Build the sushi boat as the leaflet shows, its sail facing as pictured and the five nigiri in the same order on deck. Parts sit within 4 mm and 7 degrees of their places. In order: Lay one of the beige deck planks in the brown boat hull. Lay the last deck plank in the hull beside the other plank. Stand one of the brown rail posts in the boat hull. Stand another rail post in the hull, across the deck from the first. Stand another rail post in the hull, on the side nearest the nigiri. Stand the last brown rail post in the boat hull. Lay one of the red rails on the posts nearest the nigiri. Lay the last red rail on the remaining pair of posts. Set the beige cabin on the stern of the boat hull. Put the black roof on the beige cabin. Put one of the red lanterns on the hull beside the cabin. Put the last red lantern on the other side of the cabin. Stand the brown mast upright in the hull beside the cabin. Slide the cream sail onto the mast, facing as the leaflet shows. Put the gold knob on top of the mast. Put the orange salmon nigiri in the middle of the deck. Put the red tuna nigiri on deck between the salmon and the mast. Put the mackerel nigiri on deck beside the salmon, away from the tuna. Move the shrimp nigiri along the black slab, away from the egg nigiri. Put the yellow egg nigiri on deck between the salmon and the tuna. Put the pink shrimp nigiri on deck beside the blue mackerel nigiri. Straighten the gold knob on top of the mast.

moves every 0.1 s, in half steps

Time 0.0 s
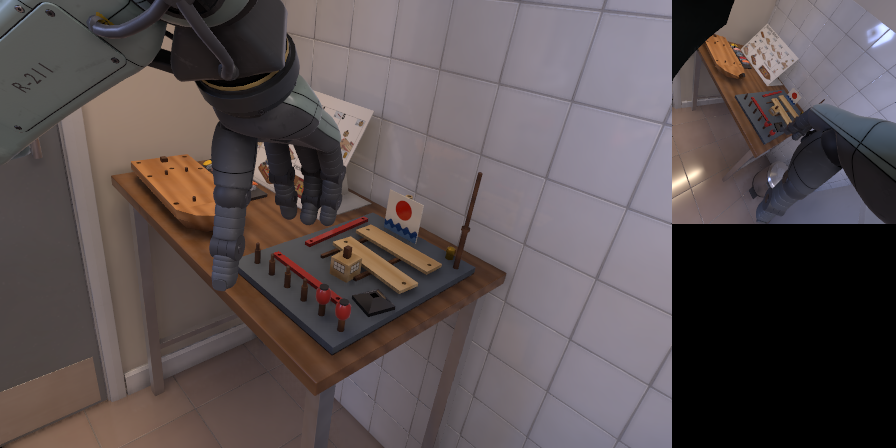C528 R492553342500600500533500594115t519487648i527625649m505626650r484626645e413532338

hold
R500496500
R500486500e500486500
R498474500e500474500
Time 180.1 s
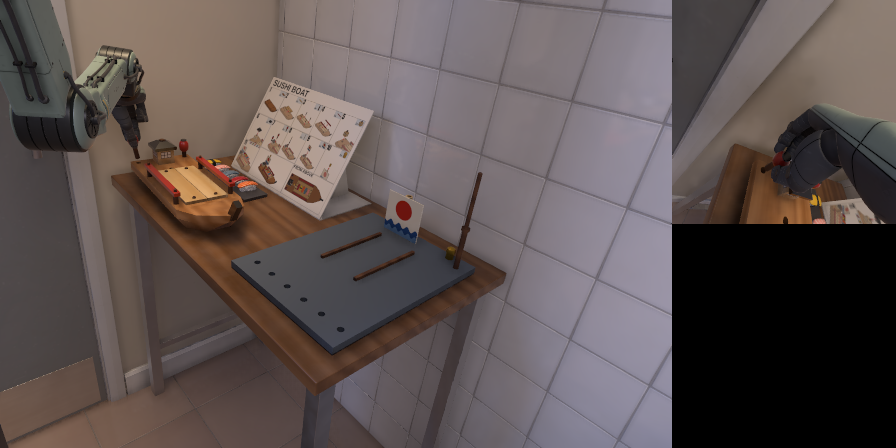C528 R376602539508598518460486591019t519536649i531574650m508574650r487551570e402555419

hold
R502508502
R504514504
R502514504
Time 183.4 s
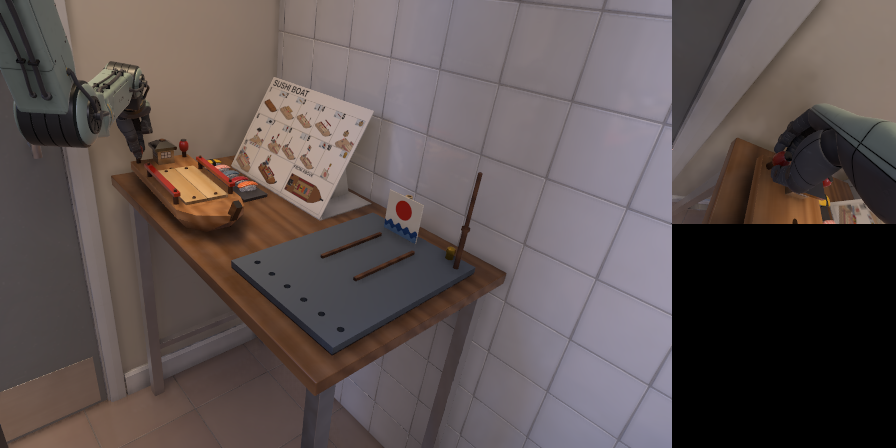C528 R377611542508598518460486591019t520536648i531574650m508574650r487551570e402554421

Rt500499500i500501500m500501500
hold
Rt501500500i500502500m500502500
Rt500499500m500502500
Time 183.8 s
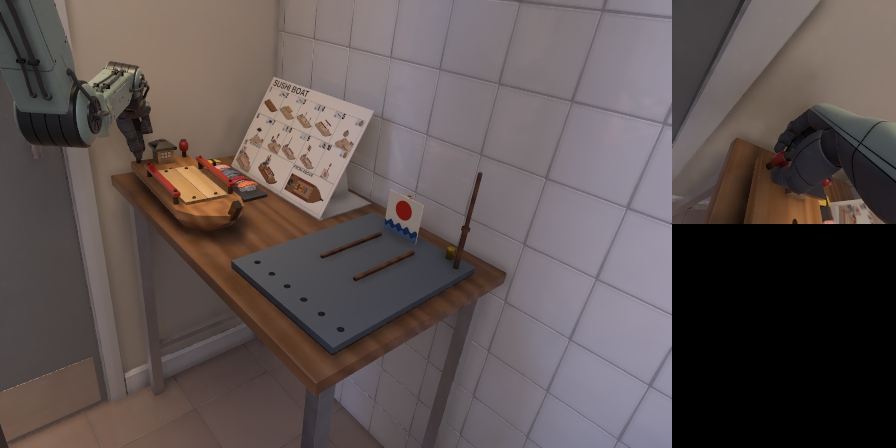C528 R377611542508598518460486591022t520535649i531576650m509576650r487551570e402554421

Rt500496500i500504500m500504500
Ri500505500m500505500r500499502
Rt500498500r500498505
Rr500499506
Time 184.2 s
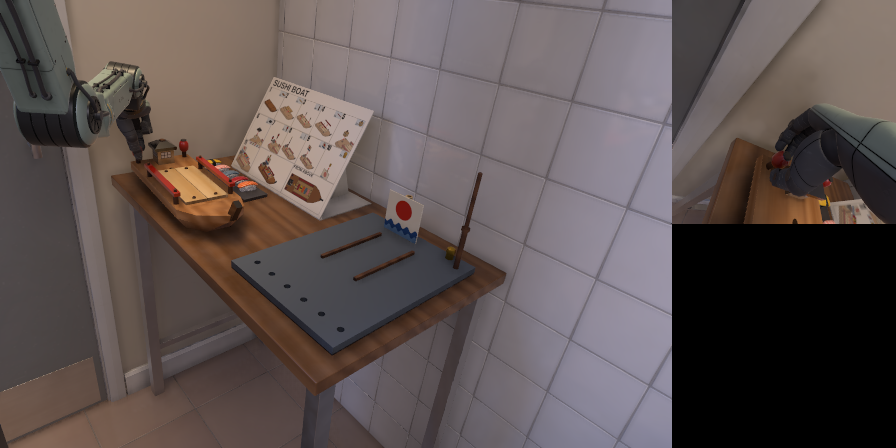C528 R377611542508598518460486591031t519531649i531581650m509581650r487549572e402554421

Rr500499506
Ri499500500r500500505
R500490500
R500476500
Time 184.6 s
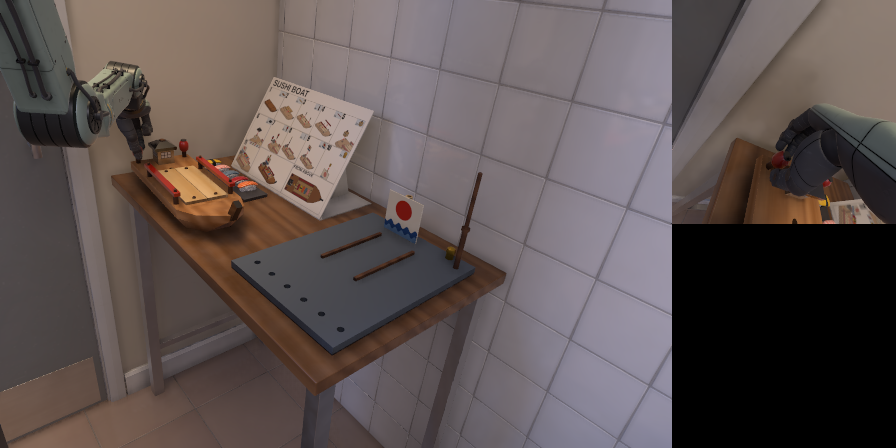C528 R377610542508598518460486591031t519531649i531581650m509581650r487549579e402554421

R500464500
R500462498
R500472500
R500488500
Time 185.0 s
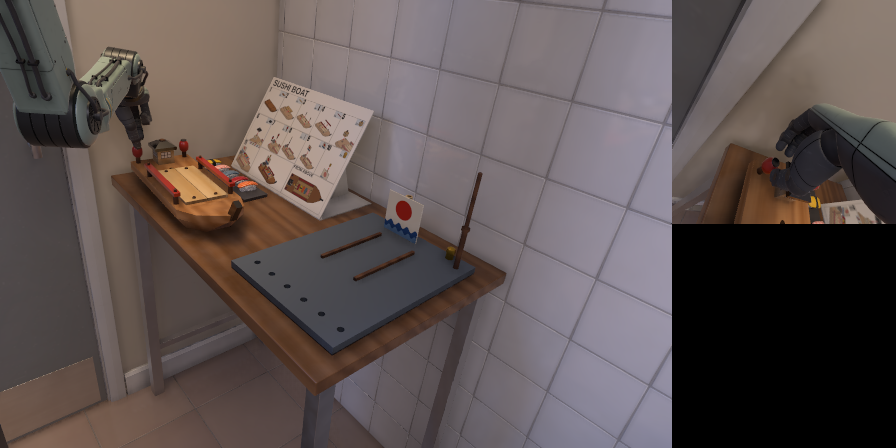C528 R377603542508598519460486591031t519531649i530581650m509581650r487549579e402554421

hold
hold
hold
Rt500495501i500507501m499496497
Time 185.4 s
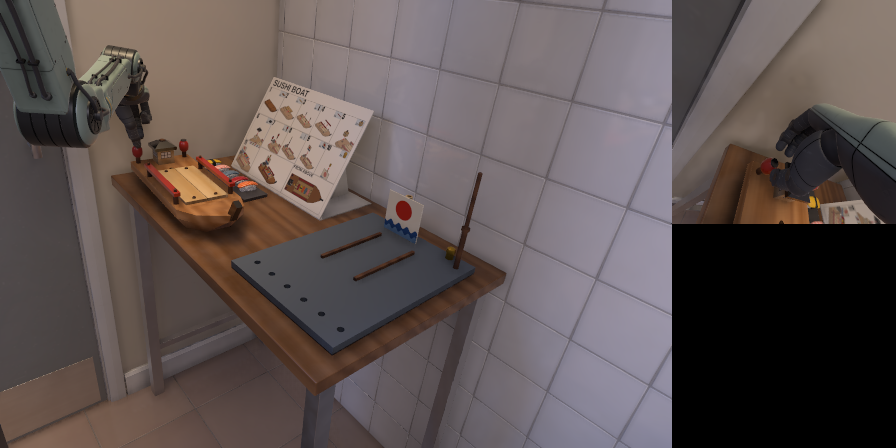C528 R377602542508598518460486591031t519531649i530581650m509581650r487549579e402554421

Rt500482503i497521503m498481483
Rt500469502i496533501m498475464
Rt501465498i492533497m500479453
Rt500475496i493521495m501491462
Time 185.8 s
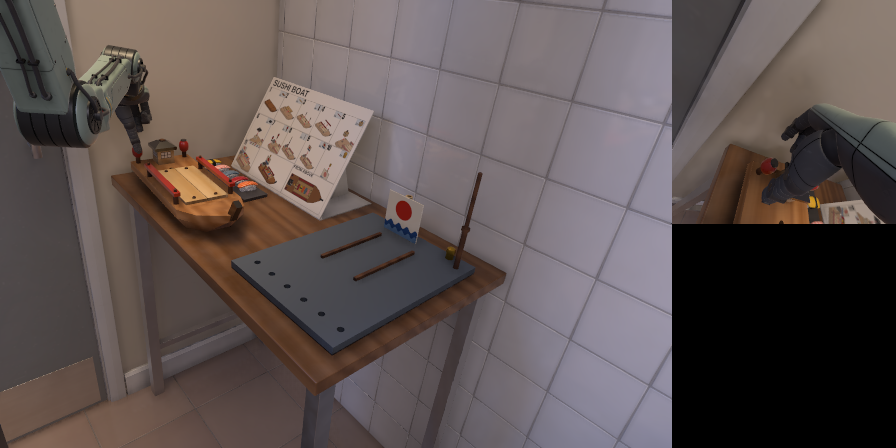C528 R377602542508598518460486591066t520500651i526616652m506554611r487549579e402554421

Ri494509497m501497482
Rm501499493
Rm500500496
R504500498t500501501i499497501m500501497
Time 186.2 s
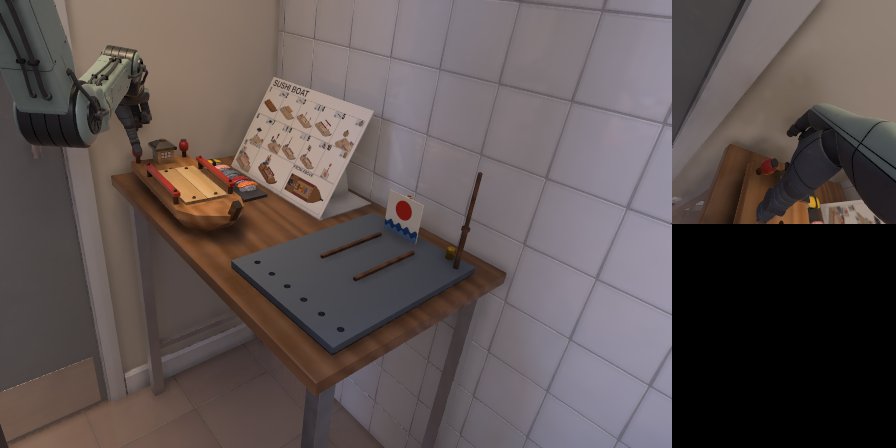C528 R377602542508598518460486591082t519488648i520624649m508552591r487549579e402554421

R523494490500504502500t500505501i500493501
R546488482498506502500t500508501i500490501
R565484474498508500500t500510501i500491500
R577484467498510500500t500509500i500491500
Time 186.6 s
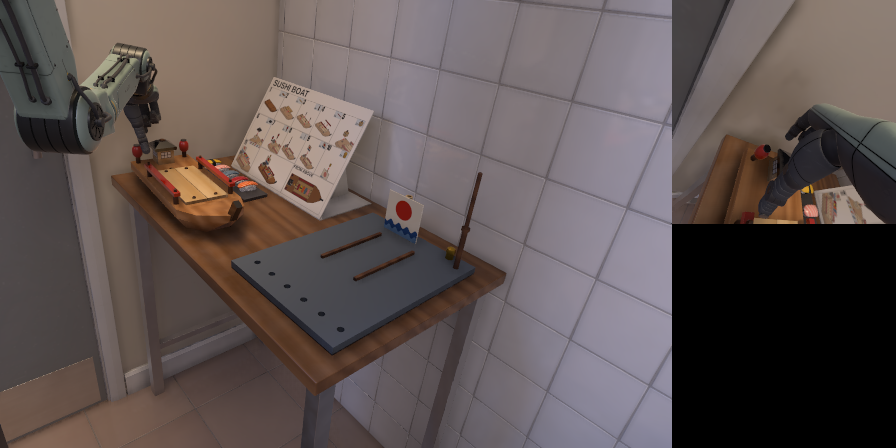C528 R386600539508598517464486592069t519495649i520613650m508552590r487549579e404555417

R588482464498512502500t500506500i500490500
R594478463498514502500t500504498i500490497
R598478461496514500500t500503498i500490491
R598478461496514500500t500506499i501491486
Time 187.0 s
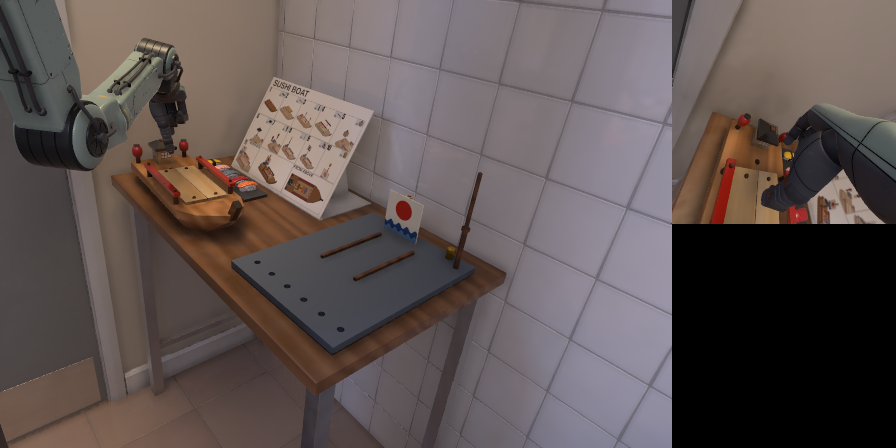C528 R407596530508599515473487596053t519503649i520598646m508552590r487549579e409558409

R598478461496514500500t500508499i502491484
R598480461496512500500t500509495i502491490
R598478461496512502500t501510487i502491496
R598478461496514500500t502511482i501491500
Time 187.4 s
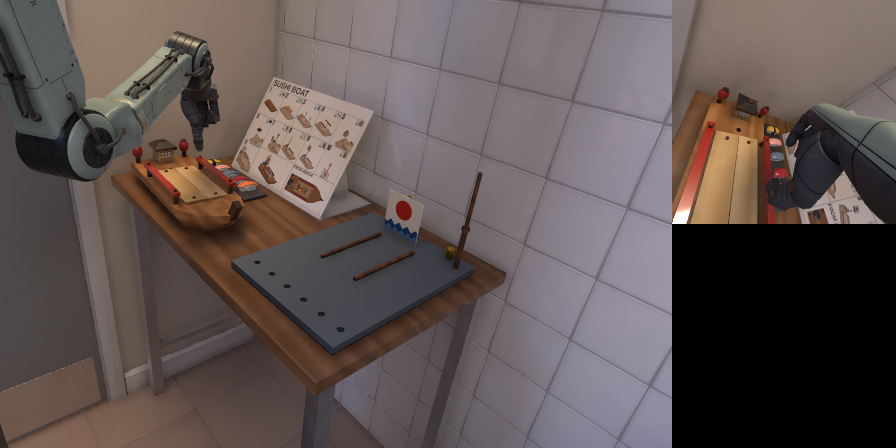C528 R428591521508599513483489598035t520516643i522586631m508552590r487549579e413559405

R598478461498514500500t502510486i501495500
R598478461498514500500t501509493i500495500
R598478461496514502500t501509498i501495499
R598478461496514502500t500507500
